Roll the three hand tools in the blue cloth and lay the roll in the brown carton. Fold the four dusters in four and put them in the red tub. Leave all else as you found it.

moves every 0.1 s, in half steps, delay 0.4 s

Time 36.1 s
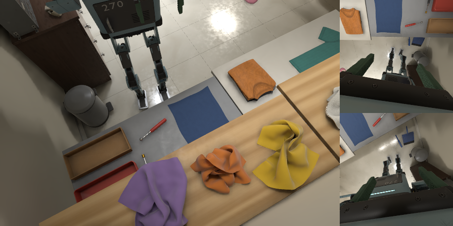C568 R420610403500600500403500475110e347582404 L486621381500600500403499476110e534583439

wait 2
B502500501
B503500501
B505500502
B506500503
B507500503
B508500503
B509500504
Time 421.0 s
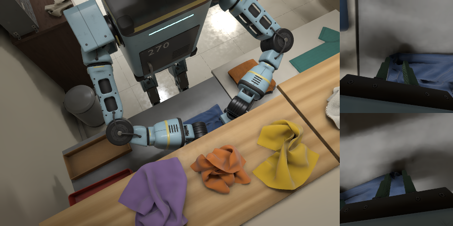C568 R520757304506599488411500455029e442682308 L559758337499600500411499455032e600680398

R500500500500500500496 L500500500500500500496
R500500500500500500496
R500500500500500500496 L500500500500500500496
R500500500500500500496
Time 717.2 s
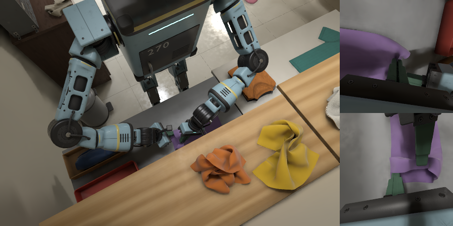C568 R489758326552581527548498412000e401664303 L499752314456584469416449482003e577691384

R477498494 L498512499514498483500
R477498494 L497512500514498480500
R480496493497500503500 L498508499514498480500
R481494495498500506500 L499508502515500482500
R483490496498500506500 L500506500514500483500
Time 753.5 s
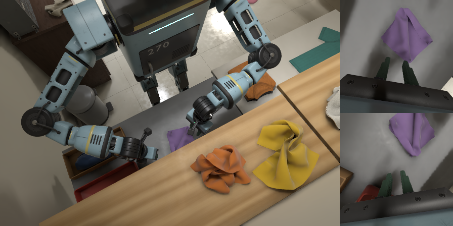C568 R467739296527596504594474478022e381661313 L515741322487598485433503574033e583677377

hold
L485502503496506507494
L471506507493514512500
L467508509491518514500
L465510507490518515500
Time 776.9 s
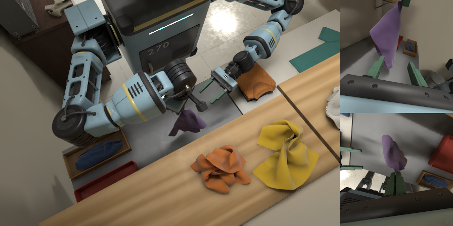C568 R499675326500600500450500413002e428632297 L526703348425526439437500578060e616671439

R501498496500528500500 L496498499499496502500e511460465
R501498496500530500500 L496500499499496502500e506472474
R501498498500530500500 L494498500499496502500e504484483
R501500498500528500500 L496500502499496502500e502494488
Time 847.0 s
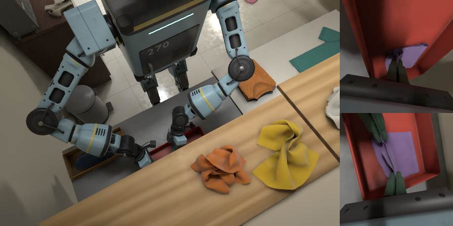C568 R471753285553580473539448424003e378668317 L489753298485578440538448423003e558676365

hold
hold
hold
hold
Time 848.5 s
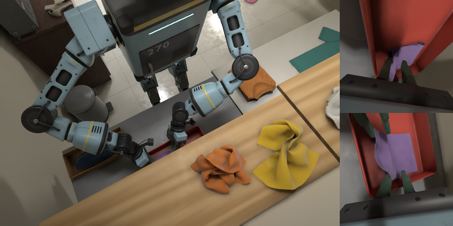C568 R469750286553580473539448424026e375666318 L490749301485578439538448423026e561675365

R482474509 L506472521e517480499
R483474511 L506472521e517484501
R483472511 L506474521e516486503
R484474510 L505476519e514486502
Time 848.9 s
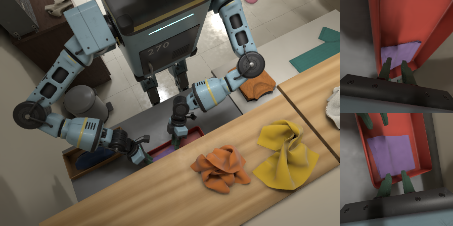C568 R465743289553580473539448424026e371662321 L491743306485578440538448423026e566672366

R491484505 L504486511
hold
hold
hold
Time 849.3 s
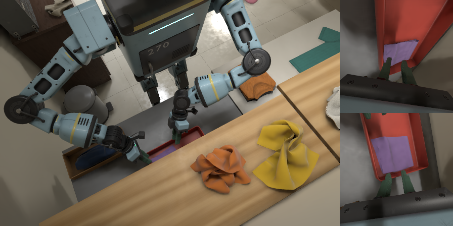C568 R461737291553580473539448424026e366657324 L492737311485578439538448423026e570668366

R504464511510512503520 L505484512502502504519
R509428523519522508500 L512470526504502508500
R514414527521524512500 L518466531502502510500
R517416527524524512500 L518472531504504508500
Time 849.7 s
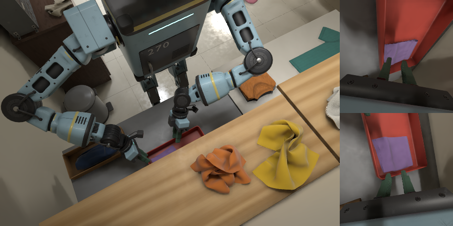C568 R460736291553580473539448424026e365655325 L492736312485578440538448423026e571667366

R521418525524524512500e523482472 L515472528504504508500
R522418524524524512500e532482465 L515474528504502508500
R526418522524524512500e542484459 L518476525504502508500
R530418523522524511500 L519480524504504508500
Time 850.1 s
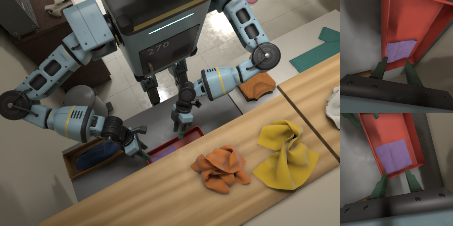C568 R462721296543587477530461413046e365652324 L495730317479578441540452422045e577665368

R537414521518524507500 L520480522504504508500
R540414521516526503500 L519484524505504509500
R543412518514528502500 L519484521502502510500e535486524
R547412516513528500500 L520486520502502510500
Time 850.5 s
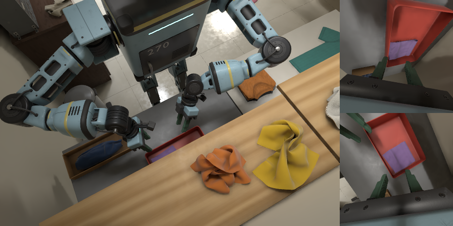C568 R467703301532594486516480403046e371649317 L499724323473578444541456420045e585662372

R554412517513528500500e568460463 L522488521502502510500
R557414516513526500500e572454467 L523488519502502510500
R558420518513526500500 L522488521504504508500
R561426517513528500500 L520488520504504508500
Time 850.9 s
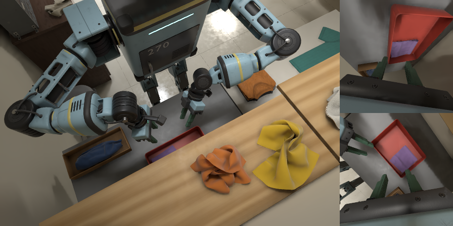C568 R476684306527596491496491400046e383644308 L503721328466577446542461418045e593659378

R565432516511526499500 L520484520502502510500
R567444514508524496500 L520486522504502511500
R575450511501520493500 L519484524504504511500
R583452504492518491500 L518482523504504511500
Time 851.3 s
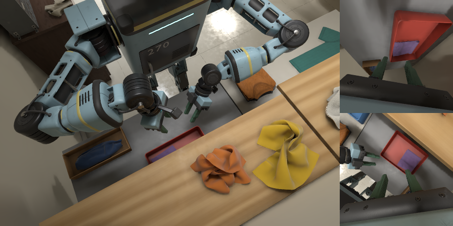C568 R489665310526597494475501403046e399635301 L508718333460576449542466416045e600657384

R592458499489516491500e581458503 L516480524504502511500
R598462496488514490500 L516480524503502513500
R599468491488514490500 L518480525503502513500e523476538
R598476486489514488500 L519478524504502511500e522470536
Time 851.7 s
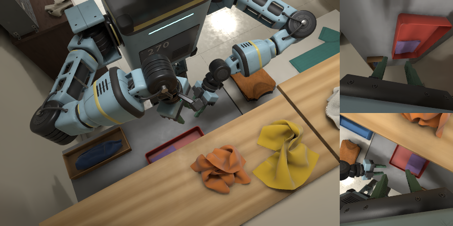C568 R502654312527596494461506408046e416627298 L512715337454574451543470415045e606654392

R596488482491510489500 L519480524503504513500e521474541
R592500481494506492500 L522484521503502513500
R593508476495502493500 L525484521503502513500
R593516471495500493500 L523484522503504513500
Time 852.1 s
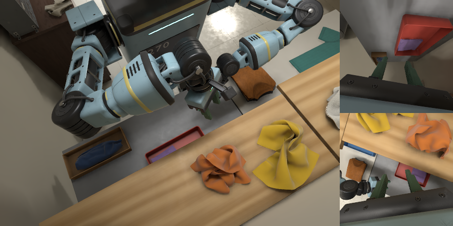C568 R526645311532593482449501414046e435619300 L517710343446570454544477413045e612650400

R592524465495498493500 L525484523500502513500
R586528463495498493500 L525486521500502513500
R553520477 L517492511
hold
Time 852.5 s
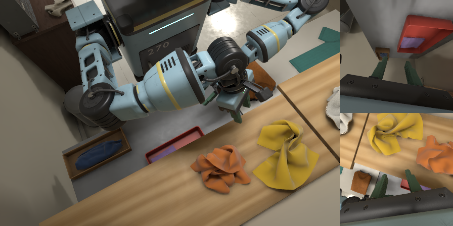C568 R546645307536590477445500416046e452617304 L522706348438565456544483412045e616645410

hold
R497502497498500499500
hold
R504504498
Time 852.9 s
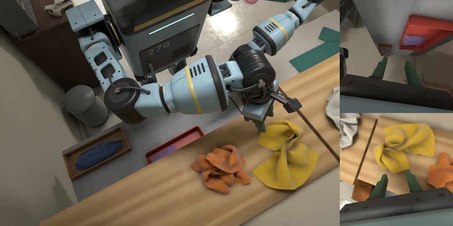C568 R561649301539589475446500416046e465621308 L526703351433561457544486411045e619638417

R509520492502496501500
R516538487502494504500
R522548487502494504500e516518506
R520544488502494504500 L500500500
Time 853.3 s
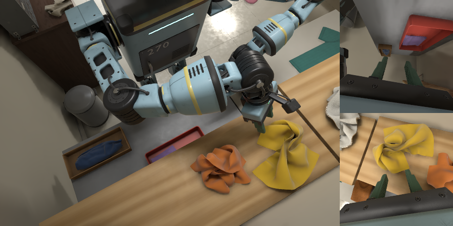C568 R561649301540588474446500416046e464621308 L526703351433561457544486411045e619638417

R512526492502496501500
hold
hold
hold
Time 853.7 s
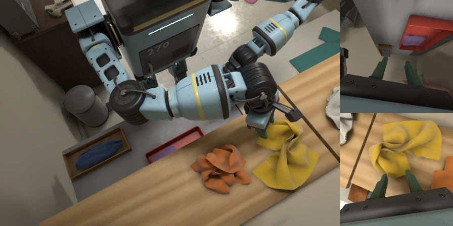C568 R565658298538589477449500414046e467624309 L526703351433561457544486411045e619638417

hold
R503504500
R504510498
R504512498
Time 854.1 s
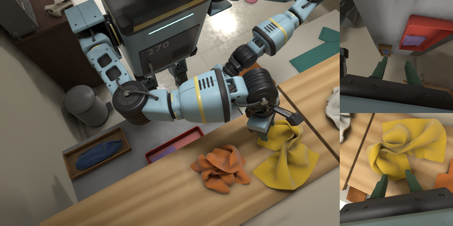C568 R566660298538590478450500413046e469626309 L526703351433561457544486411045e619638417

R504510498
R505510497
R504510495
R503510497
R504510498
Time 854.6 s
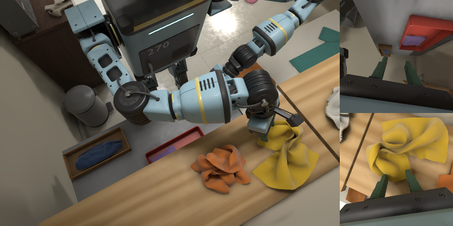C568 R566661298538590478450500413046e469627309 L526703351433561457544486411045e619638417

R504510498
R504510498
hold
R500500500
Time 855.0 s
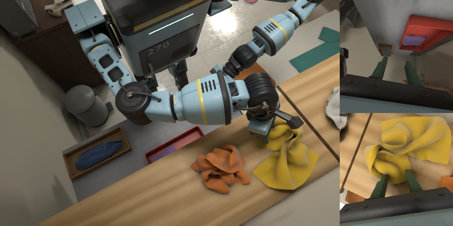C568 R567663297539590478450500413046e470628310 L526703351433561457544486411045e619638417

hold
hold
hold
hold
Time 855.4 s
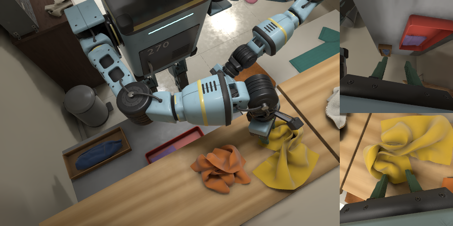C568 R568665297539590478450500413045e470629310 L525703351433561457544486411045e619638417

hold
R500502500500500500495
R500504500
R501504498500500500495
R501506498499500502495
R501506498499500502495
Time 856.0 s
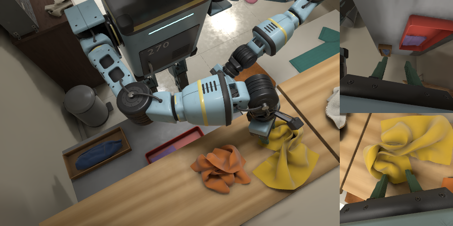C568 R568664297539590478450500413046e470629310 L526703351433561457544486411045e619638417

R501506498500500500495
hold
R500506497499500502497
hold
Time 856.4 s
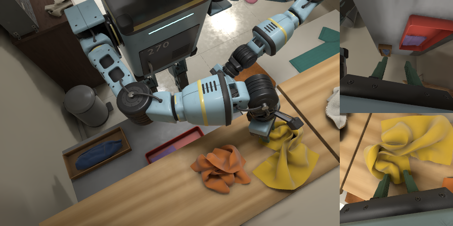C568 R568665297539590478450500413036e470629310 L526703351433561457544486411045e619638417

hold
hold
hold
hold
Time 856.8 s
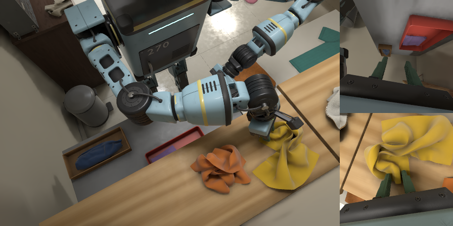C568 R568665297539589478450500413028e470629310 L526703351433561457544486411045e619638417

R500506497502500501503
hold
R501506498499500502497
hold
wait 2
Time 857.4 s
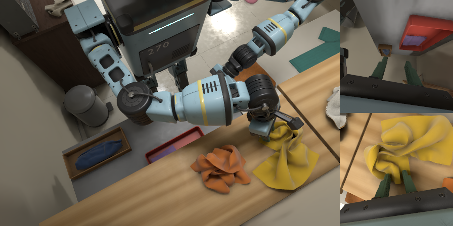C568 R568665297539590478450500413031e470629310 L526703351433561457544486411045e619638417

R500506497500500500495
hold
R500508497500500500495
hold
R500506497500502503497
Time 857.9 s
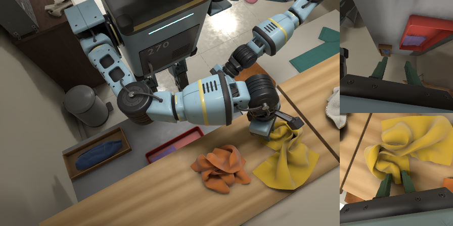C568 R568665297539590478451500413028e471629310 L526703351433561457544486411045e619638417

hold
hold
hold
R500508497
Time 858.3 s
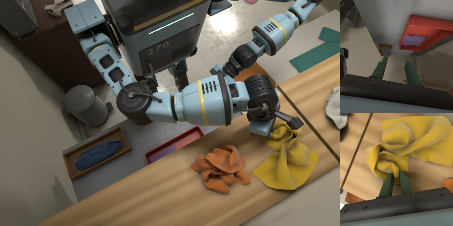C568 R568665297539589478451501413018e470629310 L526703351433561457544486411045e619638417

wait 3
R500506497500500500495
hold
R500508497499500502496
hold
hold
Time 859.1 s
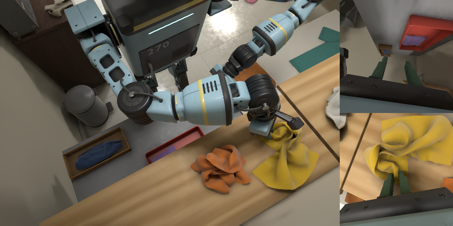C568 R568665297539590478450500413016e471629310 L526703351433561457544486411045e619638417

R500506497
R500506497502500501497
hold
R500506497500500500497
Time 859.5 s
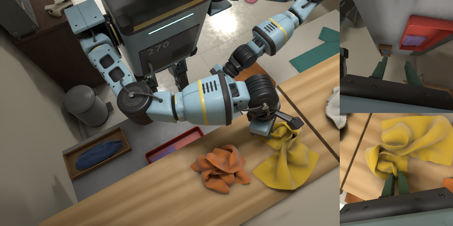C568 R568665297539589478450500413011e470629310 L526703351433561457544486411045e619638417

hold
hold
R495482503 L514498509499500504500e503486515
R489458509500502503500 L525498521499502510500e504464524
R488444514499502502497 L529496519499500510500e506484536
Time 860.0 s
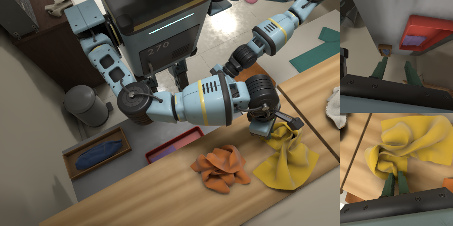C568 R568665297539590478451501413011e470629310 L526703351433561457544486411045e619638417

R488450514499500502500 L528496513498498509500e513536563
R487458513 L523498516499500510500
R487450515 L524498518499502510500
R483440520503498500500 L524498518497502510500
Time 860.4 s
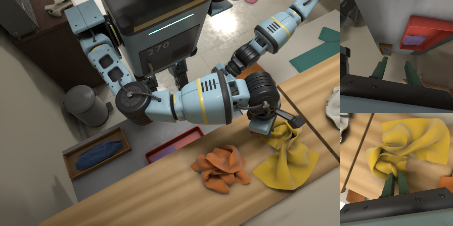C568 R567660297538590478450500413011e470627310 L528703353431558458544487411045e619634419

R479434525504496498500 L524498518497502510500
R478434529504496498500 L523498516497500510500
R477434533504496498500e485464506 L522498514497500510500
R476438535506496500500e486464507 L521500512497502510500
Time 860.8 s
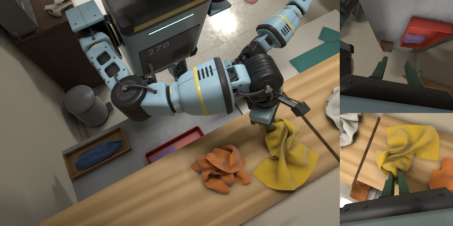C568 R564651300538590478450499413011e469621311 L533702356428554457545489411045e621643434

R475442536504496498500e483470504 L520500514497502510500
R473452535505496497500e480478499 L520500514498500512500
R469460537506494500500 L517496511498500509500
R467470540506492502500 L518498510498502509500
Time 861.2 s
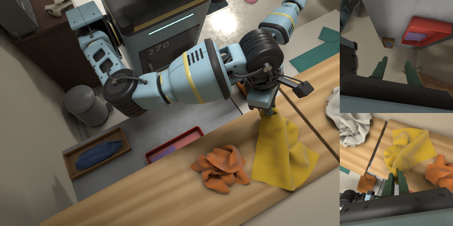C568 R559634307540590481453503412011e466614311 L539702360423546456545491411045e621649446

R460478545508492506500 L518498510497502510500
R455482548508490509500 L518496510497500510500
R449484551508488509500 L516494509498500509500
R443486552509488511500 L515492507499500510500
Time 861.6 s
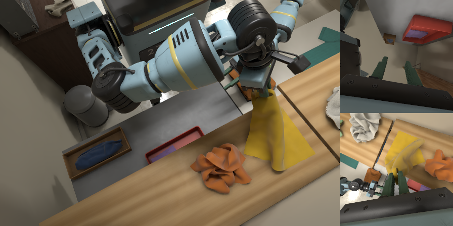C568 R553623315541590486456506410011e462608312 L544701363420539455546493411045e619651452

R439490551508486512500e475488495 L515494507499500510500
R439494548508486512500e463476498 L513494506498502509500
R441496542508488512500e466480497 L510496506498502509500
R444500536507486511500e471492494 L509498505498500509500
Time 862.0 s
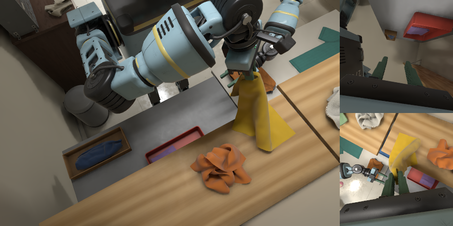C568 R545619324538592493462509408011e458606311 L547700365417533455545494411045e619651456

R444510529505482509500e466498490 L509498505499500507500
R444518523504480511500e458494491 L510498503500500506500
R441532518504480511500e459506487 L507500504500500506500
R440542515502480510500 L505500504500500506500
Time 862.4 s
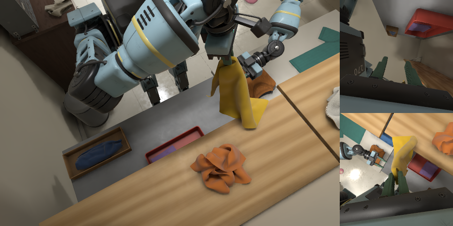C568 R531617335531595502470511405011e451602310 L550699367414526456545496411045e618651458

R439550511502480510500 L504500501500500506500
R440556507504482511500 L504504501500500506500
R458540504502486507500 L503502500499500504500
R483516501
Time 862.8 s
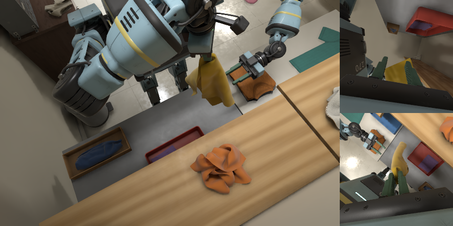C568 R517621342522597509484513402011e442603307 L553698368413521455545498411045e618651459

hold
hold
hold
hold
